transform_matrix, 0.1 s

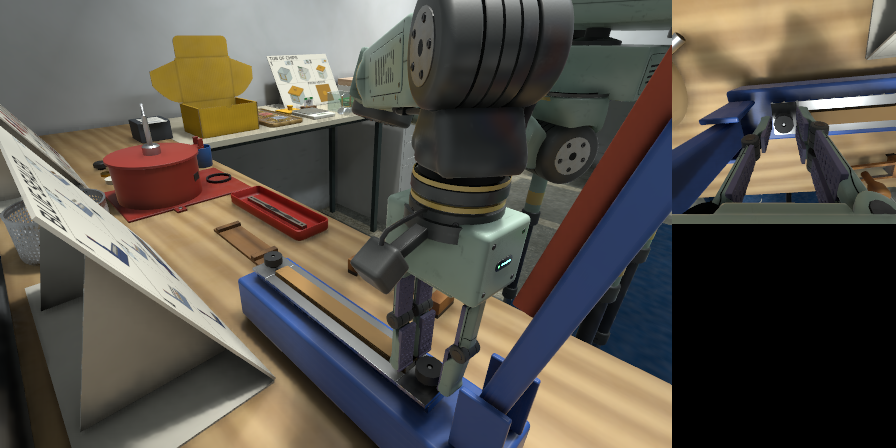R 765 141 910, 0 0 -100, -4 -100 0, 31. Base. Camera 979 268 1161, -57 -69 -46, -77 64 0
matrix: 0.999 -0.044 -0.002 0.765 -0.044 -0.999 0.002 0.141 -0.002 -0.002 -1.000 0.910; gripper: 0.031
base: 0.000 0.000 0.000

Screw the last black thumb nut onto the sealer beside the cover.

matrix: 0.883 0.469 -0.003 0.765 0.469 -0.883 0.000 0.141 -0.002 -0.002 -1.000 0.910
